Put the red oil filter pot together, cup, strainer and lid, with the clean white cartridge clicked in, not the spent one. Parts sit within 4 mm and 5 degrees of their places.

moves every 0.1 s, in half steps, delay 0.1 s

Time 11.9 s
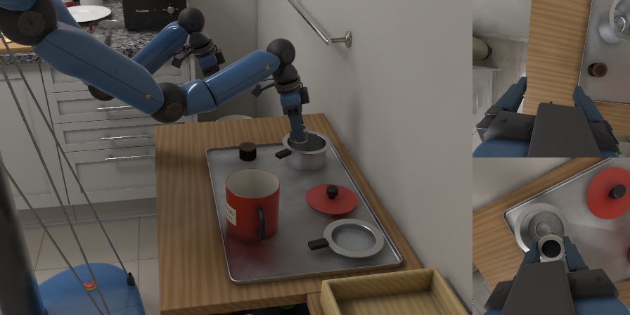C531 R547673576525597497488500401048e463629543 L490664622534594503509500400094e404653615

R515510510501502498500
R506504502
R501500498500500500500
R500498500
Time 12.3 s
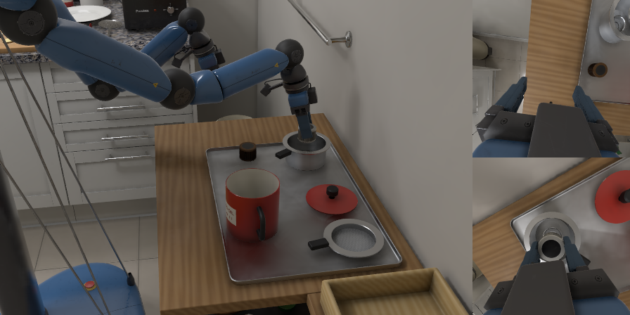C531 R550675578526597497487500401048e464626544 L490664622534594503509500400094e404653615

hold
hold
hold
R500512500
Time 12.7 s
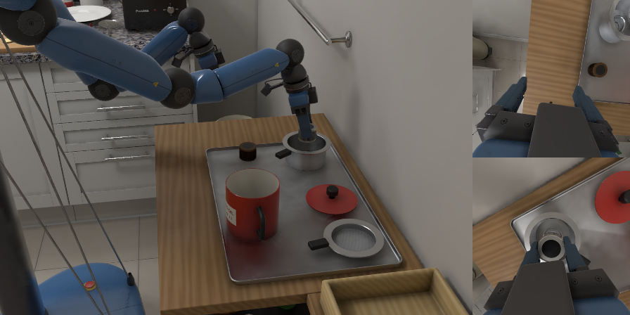C531 R551675578526597497487500401048e465626544 L490664622534594503509500400094e404653615

R500528500
R500546500
R500556500
R500548500
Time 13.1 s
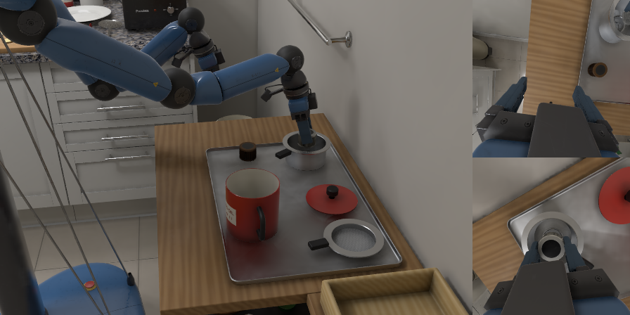C531 R551683578525597497487500401048e465626544 L490664622534594503509500400094e404653615

R498532499
R498522499
R498520499
R500518500
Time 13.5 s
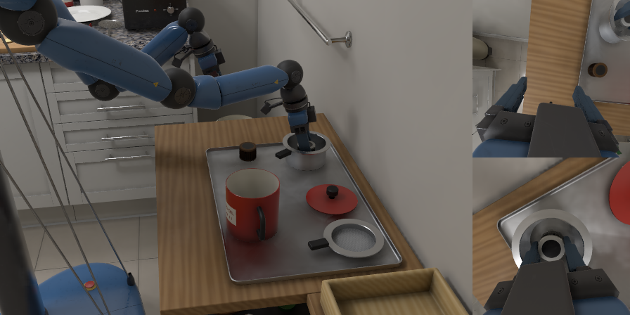C531 R551690578525597497487500401048e465626544 L490664622534594503509500400094e404653615

R499524502
R500528500
R498534499
R498536499
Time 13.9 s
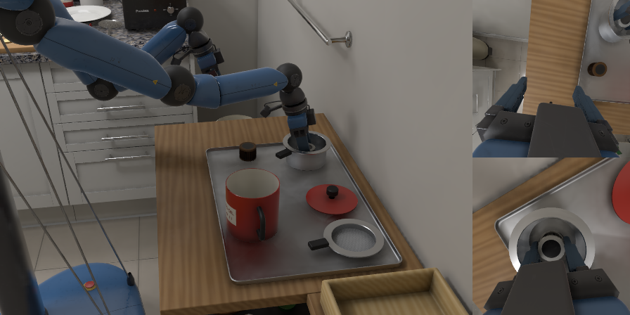C531 R551691578527596497486500401048e465624544 L489663622534594503509500400094e404653615

R498534499
R498534499
hold
hold
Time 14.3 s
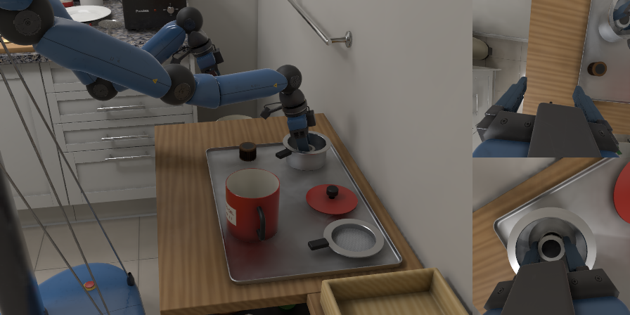C531 R551692578527596497486500401048e466624544 L489663622535594503509500400094e404653615

hold
R497518500
R497504500
R497500500
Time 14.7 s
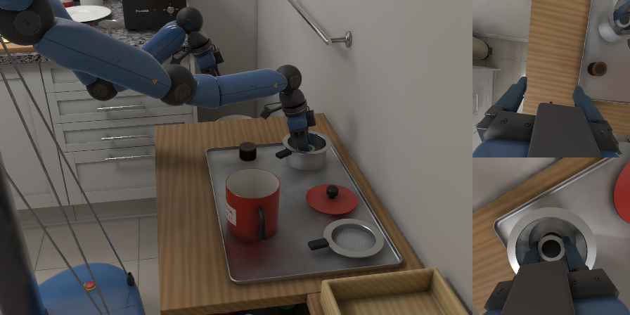C531 R551692578527596497486500401048e465626544 L489664622534594503509500400094e404653615

hold
hold
hold
hold
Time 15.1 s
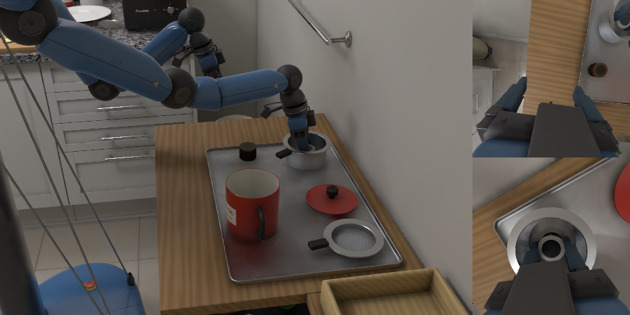C531 R551692578526596497487500401048e465626544 L490664622534594503509500400094e404653615

R500500500
R500496500 L500496500
R500484500e502482501 L500484500e500484500
R500468500e502464501 L500468500e498468499
R500452500e500458500 L498456499e500458500
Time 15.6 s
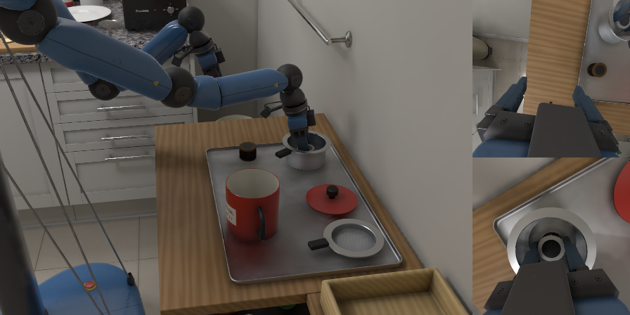C531 R551691578525597497487500401048e465624544 L490662622534594503509500400094e404652615

R498444499e498462499 L496448499e504456501
R498450499e498462499 L497452500e503458500
R498456499e500460500 L500458500e500460500
R500460500e500460500 L500462500e500460500
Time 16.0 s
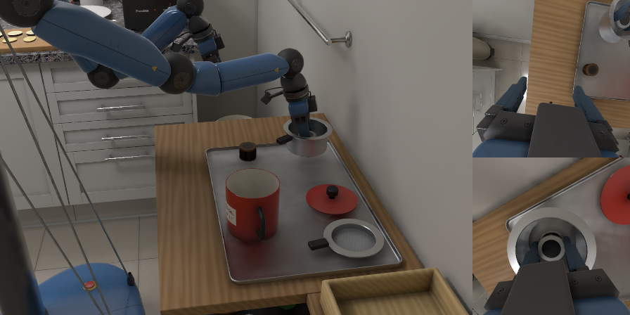C531 R551680578526597497487500401048e465615544 L490651622534594503509500400094e405642615

R500460500e500460500 L500462500e500462500
R499460502e500460500 L500462500e500462500
R497462500e500460500 L498464499e497462500
R498472499e502460501 L498474499e493466499
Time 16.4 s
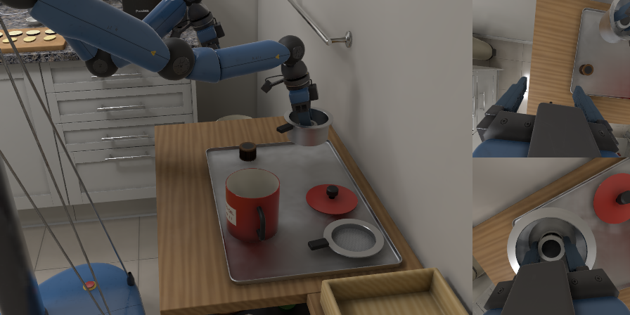C531 R551672578525597497487500401048e465606544 L490643622534594503509500400094e405634615

hold
hold
hold
hold
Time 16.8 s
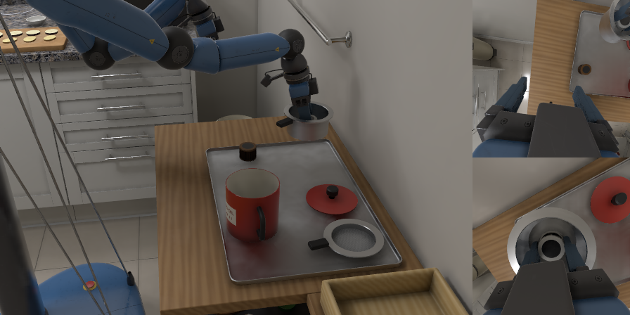C531 R550669578526597497487500401048e465601544 L490640622534594503509500400094e404629615

hold
hold
R493482489500498500500
R484470475500494500500
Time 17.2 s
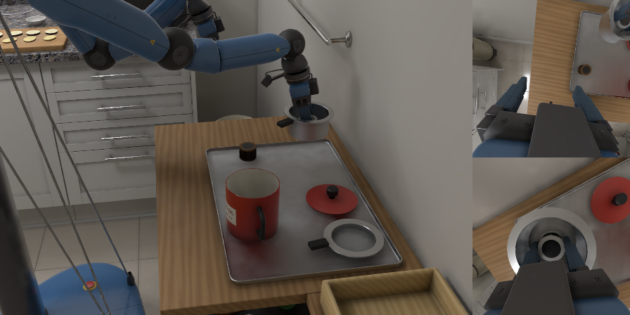C531 R551668578525597497487500401048e464603543 L490640622534594503509500400094e404629615

R473470450500486500500
R462476429500476500500
R455480415500470500500
R453484411500464500500
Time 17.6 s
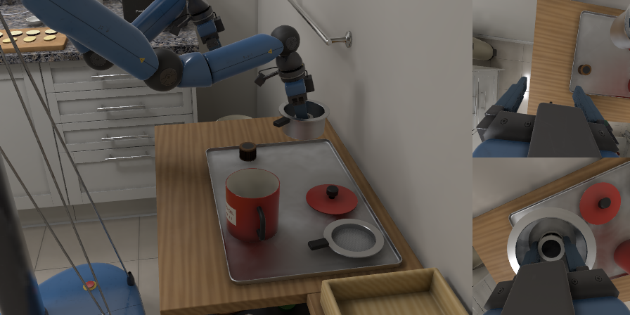C531 R544662566526597501501500400048e454617532 L490640622534594503509500400094e404629615

R453486411500460500500
R452488413499458502500
R452492413497454500500
R453492411500454500500
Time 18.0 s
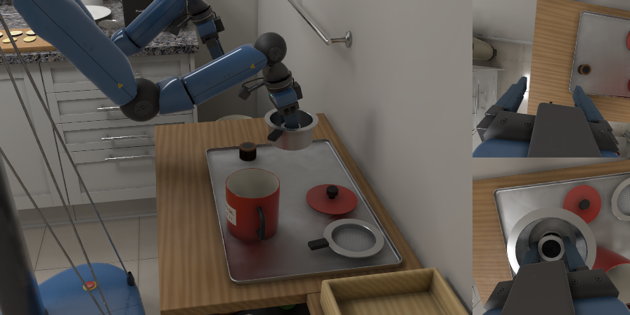C531 R533659546525597508531500405048e443627521 L490640622534594503509500400094e404629615

R451492410500454500500
R451492410500454500500
R453492411499456502500
R454492410499460502500
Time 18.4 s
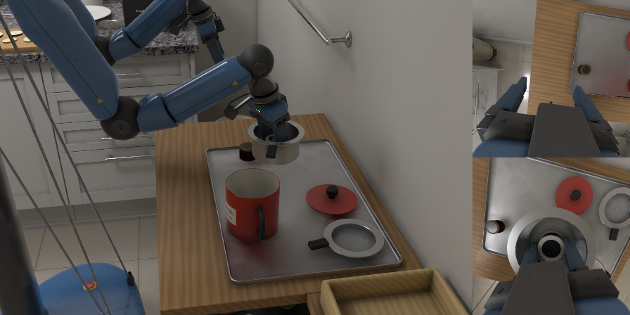C531 R524658529521596516559500419048e437631513 L490640622534594503509500400094e404629615

R453494411500464500500
R455496415500470500500
R465504434500480500500
R478510460498488499500
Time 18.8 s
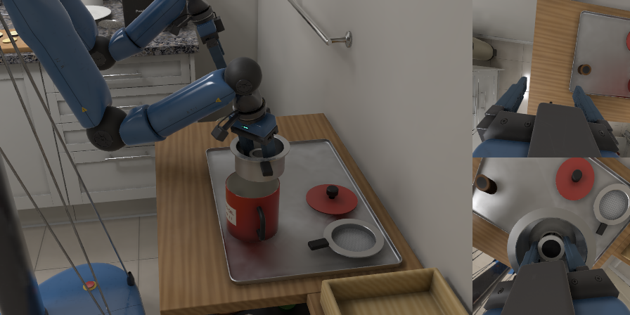C531 R512657508516596521580500440048e430634505 L490640622534594503509500400094e404629615

R488508480497494500500
R496502492
hold
hold
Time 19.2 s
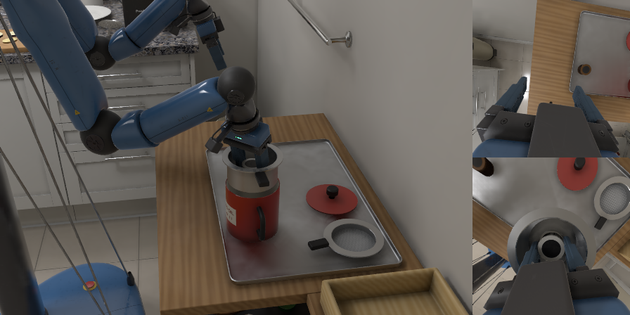C531 R510659504515597521582500443048e429634505 L490640622534594503509500400094e404629615

hold
hold
hold
R500502500501498498500
R498506499504496498500
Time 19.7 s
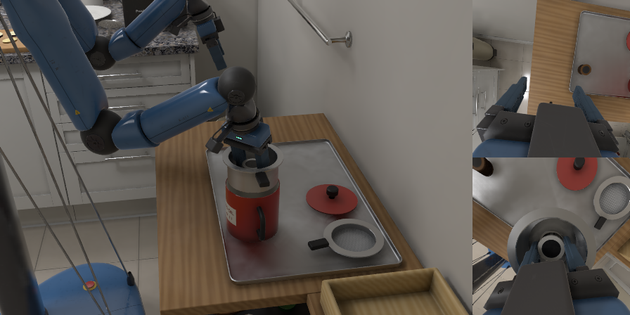C531 R510659504515597521582500443048e429634505 L490640622534594503509500400094e404629615

R497512500
R497518500
R500518500
R500514500
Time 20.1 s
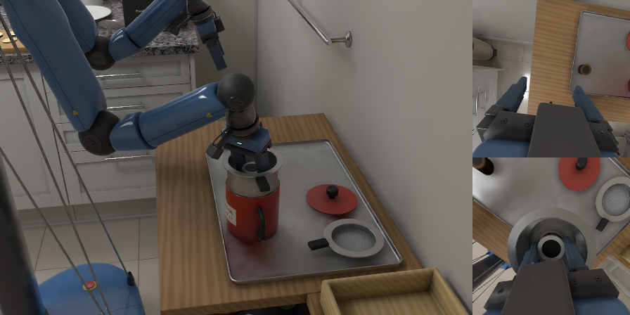C531 R510662504515596523583500444048e428634505 L490640622534594503509500400094e404629615

hold
hold
hold
hold
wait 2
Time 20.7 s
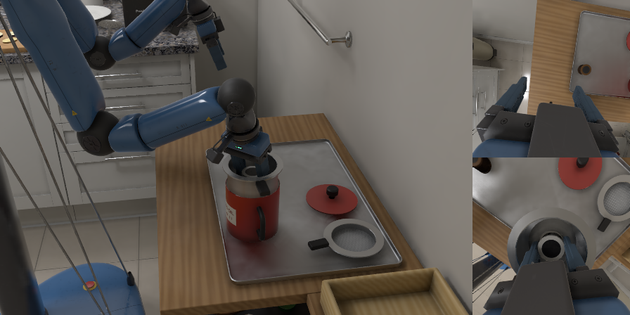C531 R510664504515596523583500444048e427635505 L490640622534594503509500400094e404629615

R499498502
hold
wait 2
R498512499
R498528499
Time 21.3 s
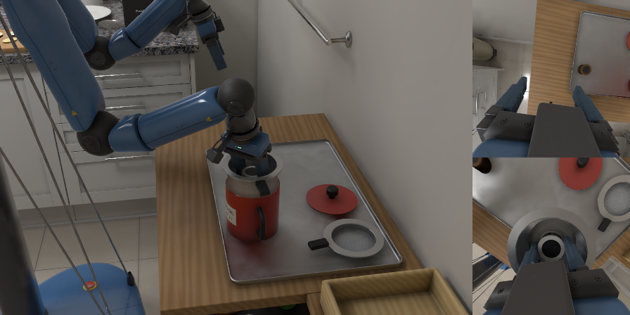C531 R510664504515596523583500444048e427635505 L490640622534594503509500400094e404629615

R498540499
R500544500
R500536500
R499522502
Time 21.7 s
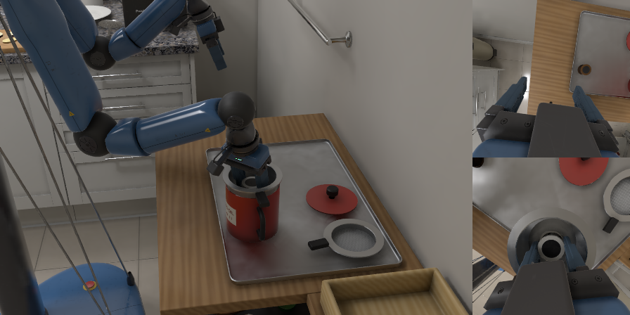C531 R510674504515596523583501444048e425635505 L490640622534594503509500400094e404629615

R499510502
hold
hold
hold
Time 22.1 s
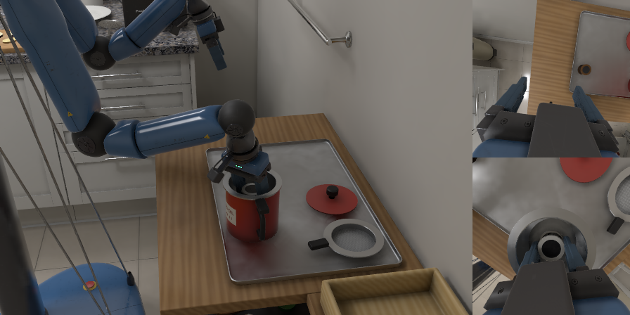C531 R510676504515596523583500444048e424636505 L490640622534594503509500400094e404629615

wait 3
R498500499500500500511
hold
hold
R500500500
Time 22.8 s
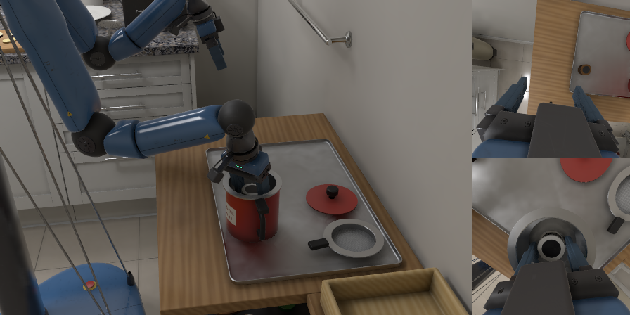C531 R510676504515596523583500444059e424636505 L490640622534594503509500400094e404629615

R500488500
R500466500
R507444498500504500500
R521424493500514500500
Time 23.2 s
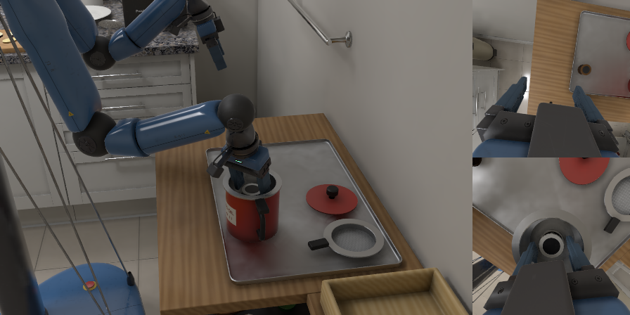C531 R510671504515596523583500444059e425635505 L490640622534594503509500400094e404629615

R542434485500536500505
R567468474501564498500
R579496468502580497500
R575508467502586497500
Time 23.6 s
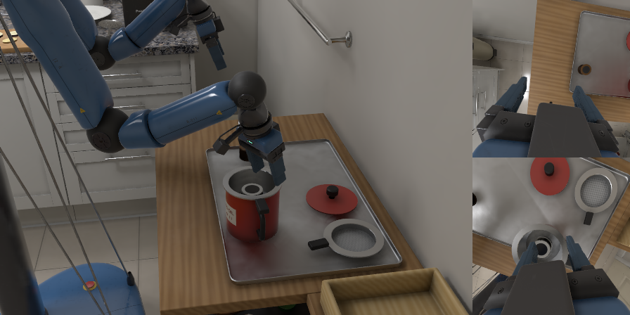C531 R524660499524596515551500414064e435632504 L490640622534594503509500400094e404629615

R568510470500588497500
R561512469500588497500
R556514468500588497500
R551516464498588496500
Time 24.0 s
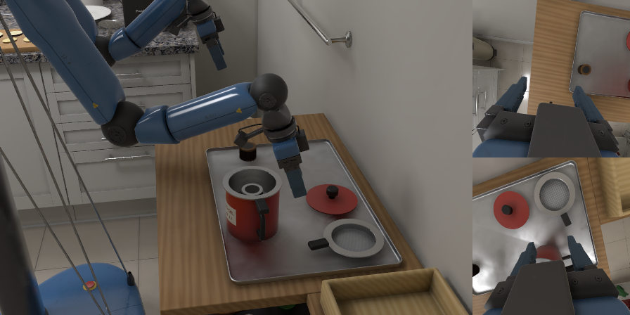C531 R536663493530595499495500400064e441629504 L490640622534594503509500400094e404629615

R546522462498588496500
R535534459498588496500
R524550463497588498500
R511566473497586498500
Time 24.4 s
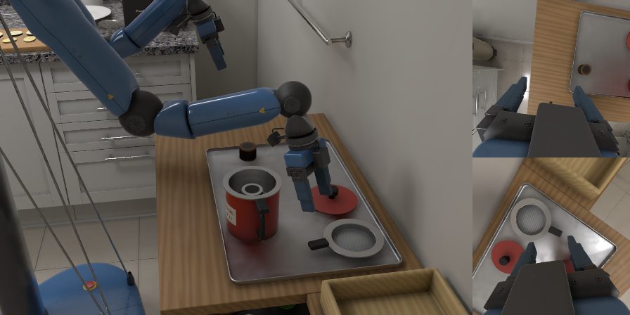C531 R546671483522595476427500432064e453621505 L490640622534594503509500400094e404629615

R502568484497572498500
R498556493498550499500
R497536498498530499500
R497516500
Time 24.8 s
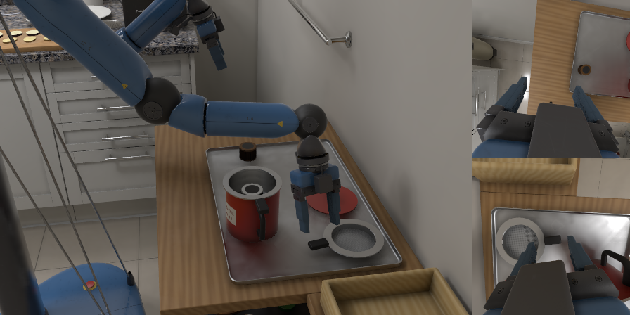C531 R546683481511594468406500467064e461615506 L490640622534594503509500400094e404629615

R499504502500504500500
hold
hold
hold
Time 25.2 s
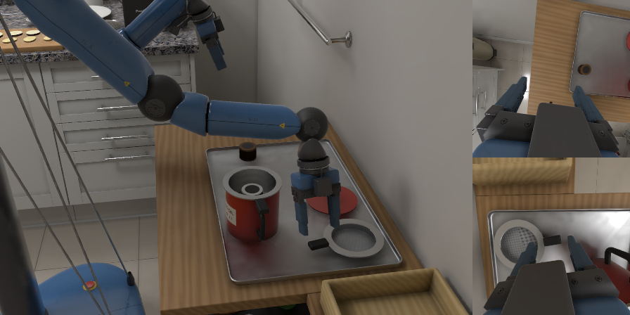C531 R546684481511594468405500468064e461615506 L490640622534594503509500400094e404629615

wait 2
R498506496
R501512493
R502512491
R502514491
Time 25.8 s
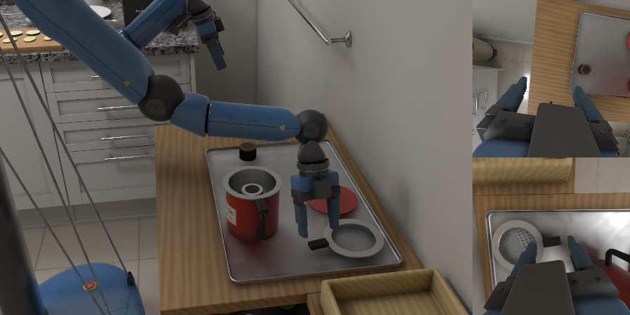C531 R546685480511594468405500468064e462614505 L490640622534594503509500400094e404629615

R499524494
R498532499500500500460
R500526500500500500460
R500514500501500498460
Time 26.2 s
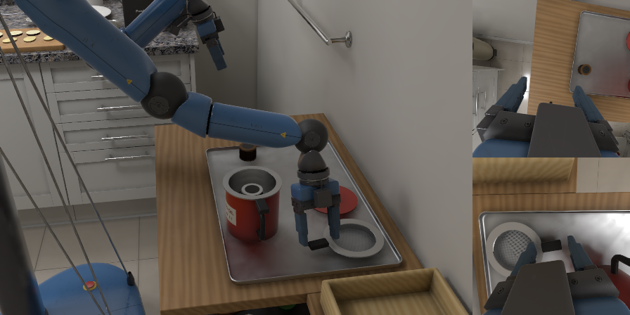C531 R546690479510594468405500468064e464612505 L490640622534594503509500400094e404629615

R500506500501500498460
R500500500500500500460
R500500500500500500490
R500500500500500500490
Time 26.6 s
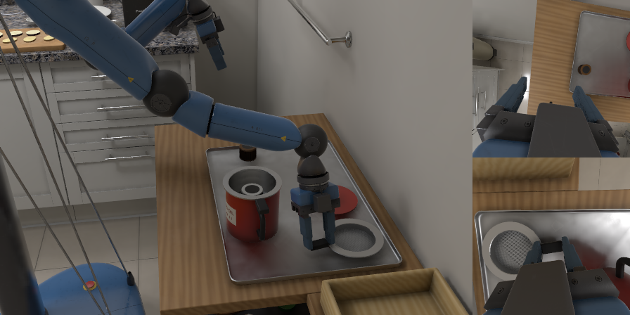C531 R546692479511594468405500468042e465611505 L490640622534594503509500400094e404629615

R500500500500500500490
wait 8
R500502500
hold
hold
R502478497500496500500
R503452492500488500500
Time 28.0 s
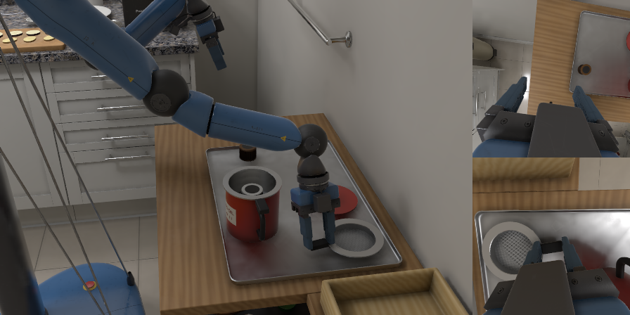C531 R547691479511594468406500467042e464612505 L490640622534594503509500400094e404629615

R505424484500476500500
R505404478500464500500
R503394477500454500500 L497498500
R495398478500444500500
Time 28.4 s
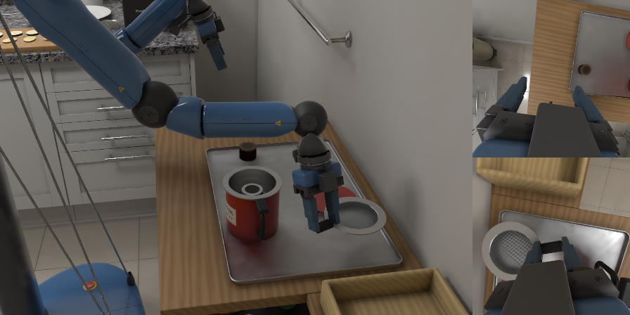C531 R548674476518594471415500448042e458617503 L490640622534594503509500400094e404629615

R470422489500430500500
R445448502500418500500
R429470512500414500500
R420482521500412500500
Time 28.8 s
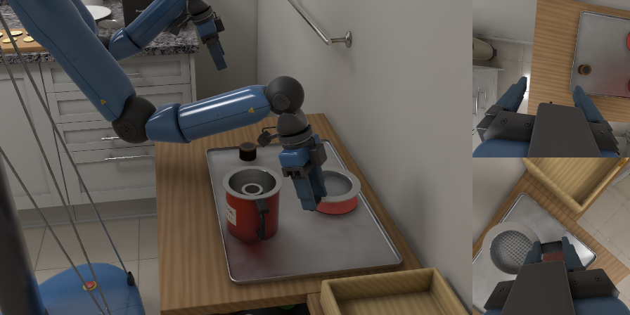C531 R539659474531594485456501410042e448624500 L490640622534594503509500400094e404629615

R411488529500416500500
R409492535500426500500
R426504528500450500500
R452512518500474500500
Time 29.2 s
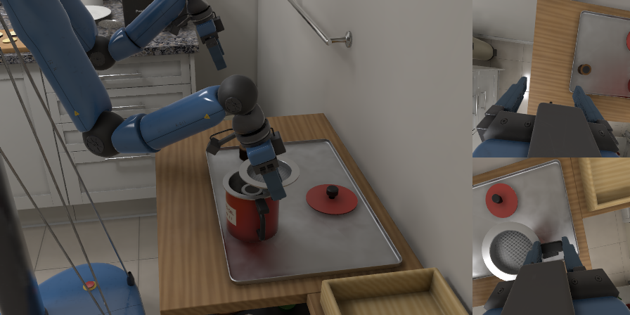C531 R519656481535594505516500401042e429634500 L490640622534594503509500400094e404629615

R477512510502488501500
hold
R499502502
hold
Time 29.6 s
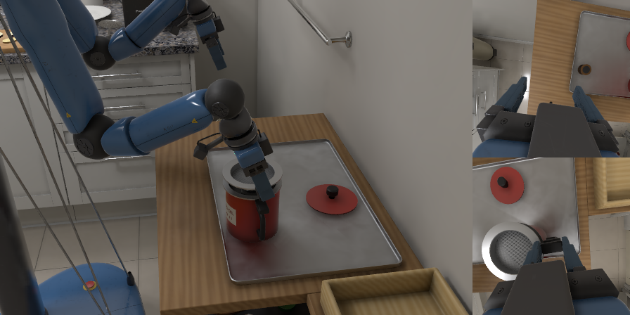C531 R516658482534594507521500402042e426635501 L490640622534594503509500400094e404629615

hold
hold
hold
R498504499499500502500
R498510499496502502500
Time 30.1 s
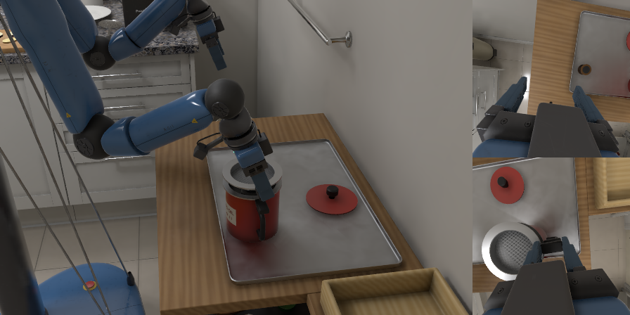C531 R516658482533594507521500402042e426635501 L490640622534594503509500400094e404629615

R497514500
R497516500
R500516500
R500516500
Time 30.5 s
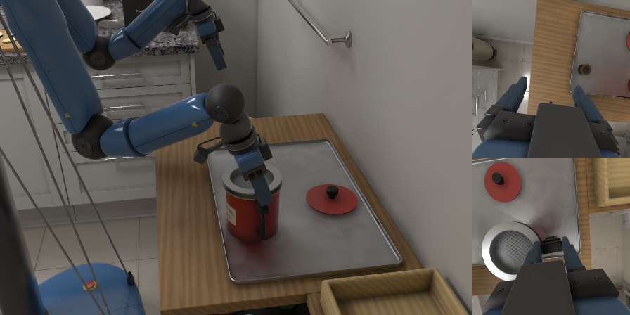C531 R515661482533594505520499402042e425635502 L490640622534594503509500400094e404629615

R500512500
R500506500
hold
hold
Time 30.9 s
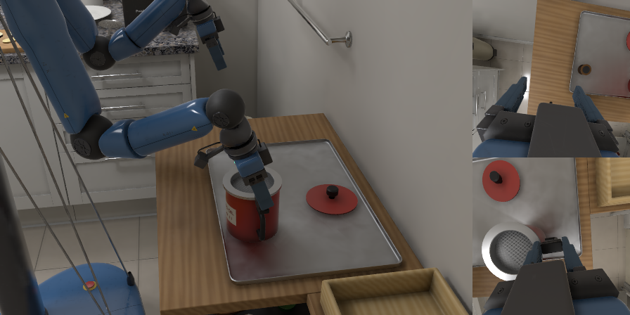C531 R516664482533594506520499402042e424635502 L490640622534594503509500400094e404629615

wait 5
R500502500499500502516
hold
hold
hold
hold
